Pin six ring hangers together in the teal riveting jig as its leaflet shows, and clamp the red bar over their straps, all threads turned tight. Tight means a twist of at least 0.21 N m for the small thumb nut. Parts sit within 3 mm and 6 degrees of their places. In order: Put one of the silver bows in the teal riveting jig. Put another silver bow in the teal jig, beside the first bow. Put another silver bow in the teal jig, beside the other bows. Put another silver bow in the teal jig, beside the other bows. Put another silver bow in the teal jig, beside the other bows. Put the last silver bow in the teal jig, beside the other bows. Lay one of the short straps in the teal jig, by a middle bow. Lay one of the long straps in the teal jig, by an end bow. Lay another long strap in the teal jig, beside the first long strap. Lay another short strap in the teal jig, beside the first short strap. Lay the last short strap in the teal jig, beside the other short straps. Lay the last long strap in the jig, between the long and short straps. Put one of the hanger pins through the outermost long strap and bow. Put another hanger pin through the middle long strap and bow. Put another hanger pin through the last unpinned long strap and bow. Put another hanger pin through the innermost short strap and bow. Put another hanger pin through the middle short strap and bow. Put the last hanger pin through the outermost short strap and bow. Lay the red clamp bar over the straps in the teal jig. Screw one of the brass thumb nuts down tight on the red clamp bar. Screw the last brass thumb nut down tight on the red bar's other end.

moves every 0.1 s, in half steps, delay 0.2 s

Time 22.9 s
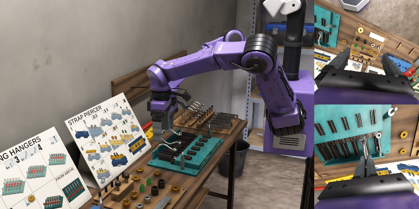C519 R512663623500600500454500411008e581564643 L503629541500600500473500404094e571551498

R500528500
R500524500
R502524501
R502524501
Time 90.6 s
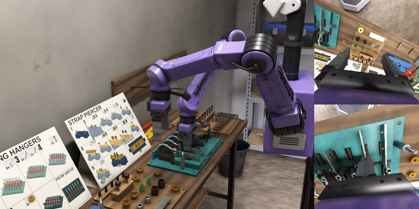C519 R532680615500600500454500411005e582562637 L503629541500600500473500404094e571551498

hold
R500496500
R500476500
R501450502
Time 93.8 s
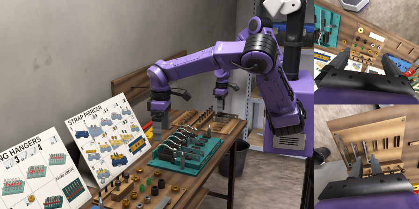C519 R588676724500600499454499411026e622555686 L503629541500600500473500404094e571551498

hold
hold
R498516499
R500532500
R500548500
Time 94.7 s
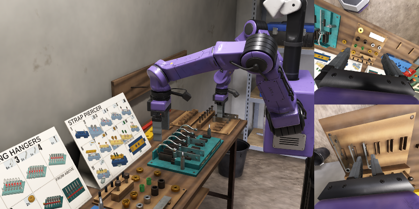C519 R588685725500600500454500411026e618560690 L503629541500600500473500404094e571551498

hold
hold
R500500500502500501474
hold
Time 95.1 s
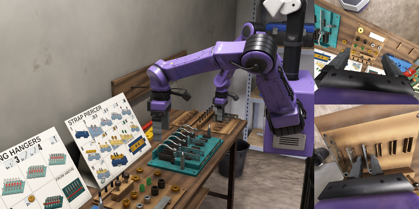C519 R588688724500600500454500411026e617561691 L503629541500600500473500404094e571551498

hold
hold
R500496500
R502478501
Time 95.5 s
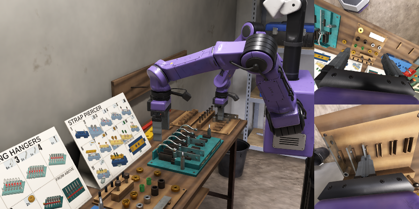C519 R588688724500600501454501411003e617561691 L503629541500600500473500404094e571551498

R500452500
R500422500
R499402496
R494392479
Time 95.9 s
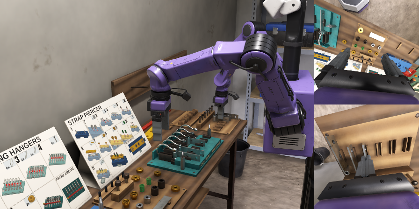C519 R588683725500600501454500411003e619557688 L503629541500600500473500404094e571551498

R483396458e525444424
R468424424498500499500e506452423
R457456398e489462426
R448482378
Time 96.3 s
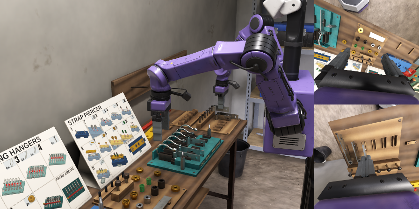C519 R587666721500600501454501411003e624548676 L503629541500600500473500404094e571551498

R446496373
R446500372
R446500372
R446500372
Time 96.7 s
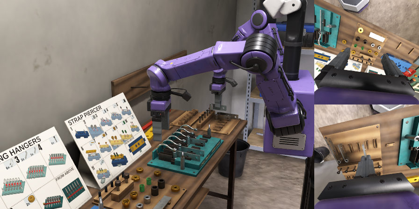C519 R578662702500600501454501411003e619543664 L503629541500600500473500404094e571551498

R446500372
R446502372
R446502372
R447502370
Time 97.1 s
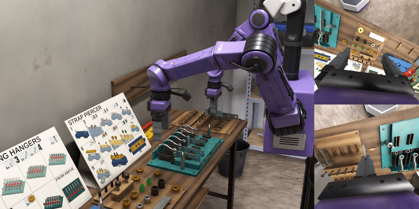C519 R569662680500600501454501411003e615542653 L503629541500600500473500404094e571551498

R447502370
R447508374
R452520386
R464542416
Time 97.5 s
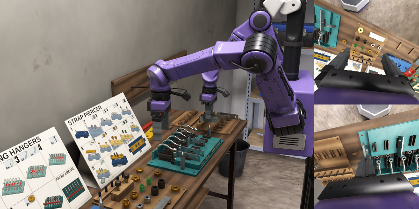C519 R560663659500600501454501411003e610543642 L503629541500600500473500404094e571551498

R480558448
R490556476
R497542491
R499524498
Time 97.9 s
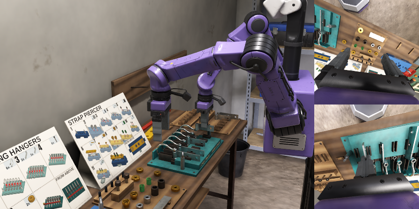C519 R555669646500600501454501411003e602547637 L503629541500600500473500404094e571551498

hold
hold
hold
hold
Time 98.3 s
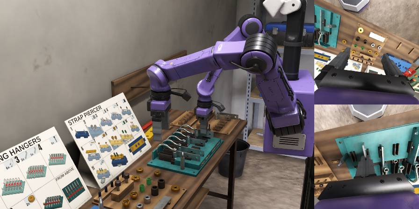C519 R554674646500600500454500411003e599548638 L503629541500600500473500404094e571551498

R500508500
R501518498
R501526498
R499526498
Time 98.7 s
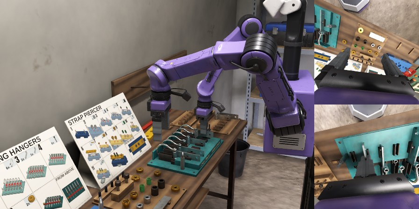C519 R554675646500600500454500411003e598549638 L503629541500600500473500404094e571551498

R498524499
R498520499
R493514502
R488506507
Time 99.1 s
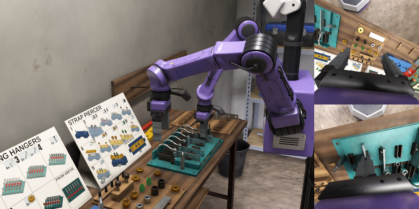C519 R554679645500600500454500411003e595551638 L503629541500600500473500404094e571551498

R483502509
R480500511
R480500511
R483500509
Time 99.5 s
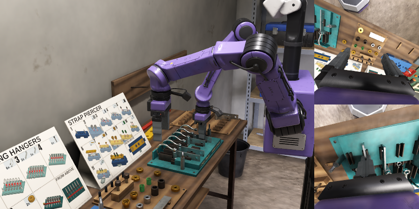C519 R552680647500600500454500411003e593552639 L503629541500600500473500404094e571551498

R488498507
hold
hold
hold
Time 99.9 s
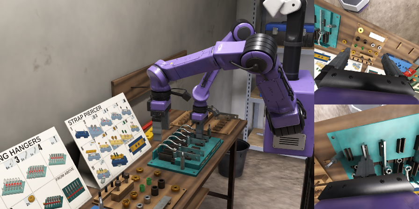C519 R549680648500600500454500411003e592553640 L503629541500600500473500404094e571551498

R500500500500500500523
hold
hold
hold
R500496500
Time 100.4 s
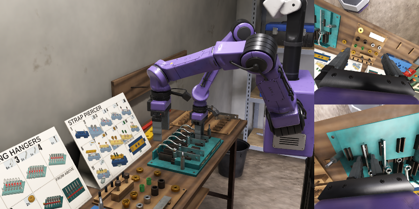C519 R549680648500600500454500411026e592553640 L503629541500600500473500404094e571551498

R501476498
R501452502
R508426515
R519416535
R537432567
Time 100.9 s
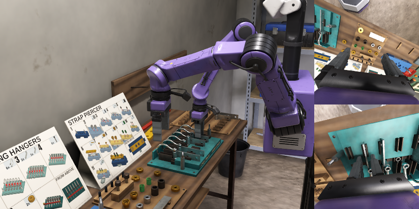C519 R549676648500600500454500411026e596550639 L503629541500600500473500404094e571551498

R549462596
R560488616
R562498622
R564502623
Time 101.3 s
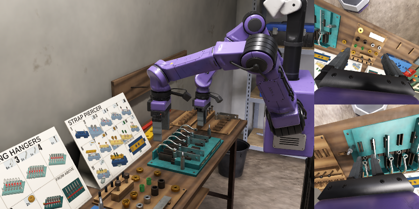C519 R555665659499600500454500411026e606544646 L503629541500600500473500404094e571551498

R564500623
R566500624
R565500626
R565502626
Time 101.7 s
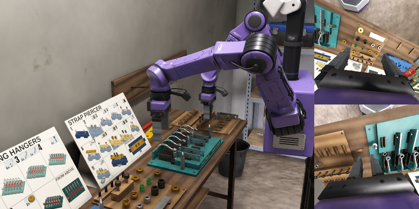C519 R565665680500600499454499411026e612544658 L503629541500600500473500404094e571551498

R563502625
R563502625
R563500625
R565500626
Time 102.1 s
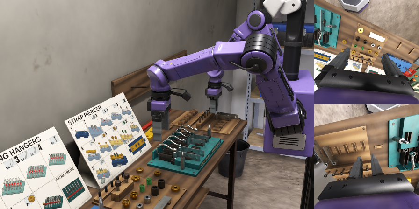C519 R576665700499600499454499411026e618545669 L503629541500600500473500404094e571551498

R566502624e515522548
R561512618e494526542
R556526608e486532546
R539546578
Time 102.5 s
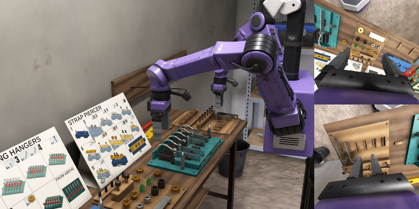C519 R586666720499600499454499411026e622549678 L503629541500600500473500404094e571551498

R524560547
R511558520
R502542507
R499524502
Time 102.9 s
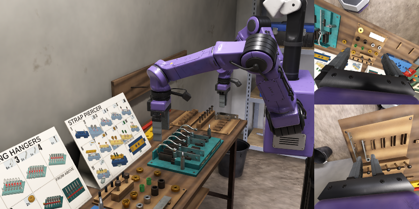C519 R593673733500600499454499411026e620555686 L503629541500600500473500404094e571551498

hold
hold
hold
R500516500
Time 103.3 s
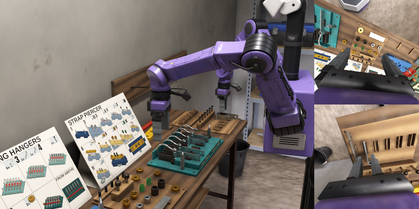C519 R593677733500600500454500411026e619557688 L503629541500600500473500404094e571551498

R501532498
R501548498
R500550500
R500542500
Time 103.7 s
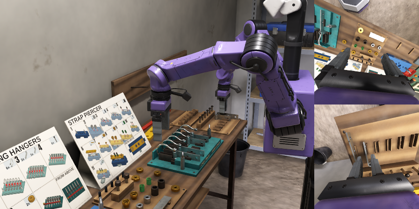C519 R593682733500600500454500411026e618559690 L503629541500600500473500404094e571551498

R500530500
R501516498
hold
hold
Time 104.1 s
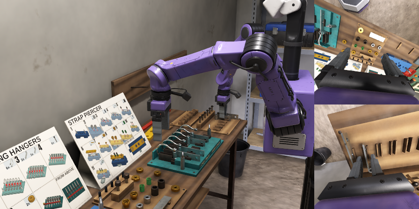C519 R593688733500600500454500411026e616563693 L503629541500600500473500404094e571551498

R500500500500500500474
hold
hold
hold
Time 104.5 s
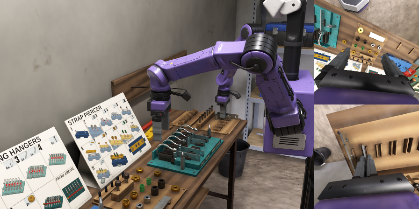C519 R593688733500600500454500411003e616563693 L503629541500600500473500404094e571551498

R500496500
R500478500
R500454500
R500424500
R501402496
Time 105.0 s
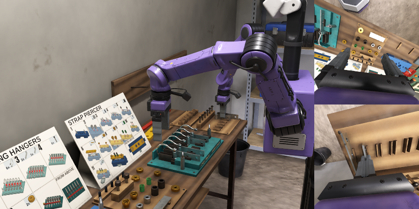C519 R593685733500600500454500411003e617561691 L503629541500600500473500404094e571551498

R495392482
R486396463e511440422
R471422429e489448411
R458454402e476458412
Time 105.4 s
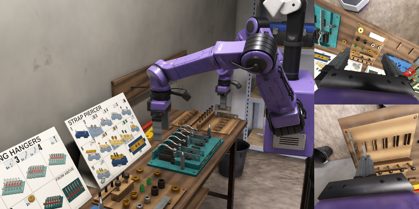C519 R592668731500600500454500411003e621552682 L503629541500600500473500404094e571550498

R450480381
R447494376
R447500374
R447500374
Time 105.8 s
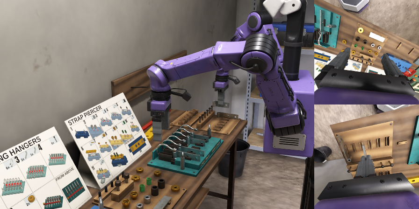C519 R584662714500600501454501411003e617545667 L503629541500600500473500404094e571551498

R447500374
R446500373
R448500372
R448502372
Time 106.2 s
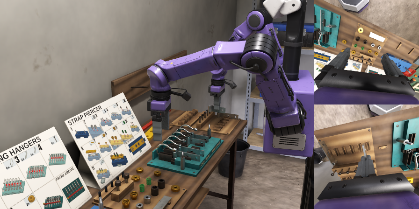C519 R576662693500600501454501411003e613543655 L503629541500600500473500404094e571551498

R447500374
R447502374
R448510378
R454524388
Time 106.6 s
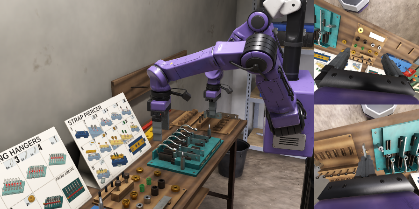C519 R567663672500600501454501411003e611542642 L503629541500600500473500404094e571551498

R465544419
R479556452
R492554479
R498542493
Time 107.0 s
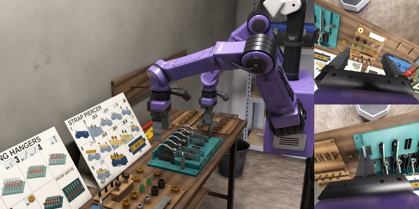C519 R560668657500600501454501411003e605545636 L503629541500600500473500404094e571551498

R501524498
hold
hold
hold
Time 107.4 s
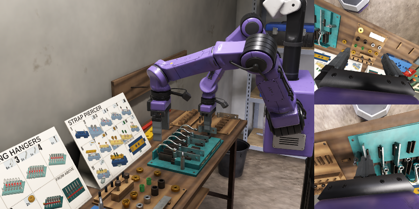C519 R560674656500600500454500411003e600547638 L503629541500600500473500404094e571551498

hold
R498508499
R498518499
R498524499
R500526500
